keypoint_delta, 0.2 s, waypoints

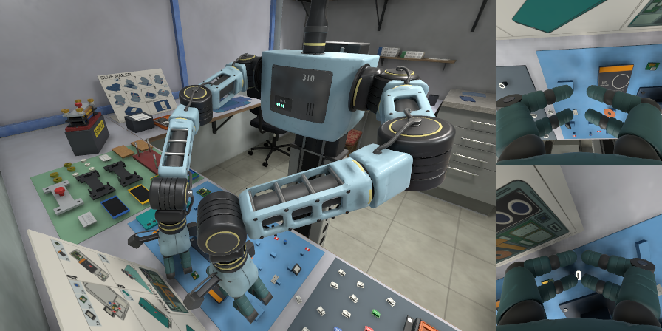R -178 507 356, -9 99 -4, -43 0 90, 4, tips 19 -10 109, 19 10 109, -19 10 109, -19 -10 109. L -15 454 255, 10 99 10, -70 0 72, 16, tips 19 16 109, 19 -16 109, -19 -15 109, -19 16 109. Base. Camera 506, 0 52 86, 100 0 0

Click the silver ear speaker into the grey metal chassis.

R500501500498501504502501496t500506500i500495500m500495500r500505500 L501500499495500504502501497t500500500i500500500m500500500r500500500 B500500500
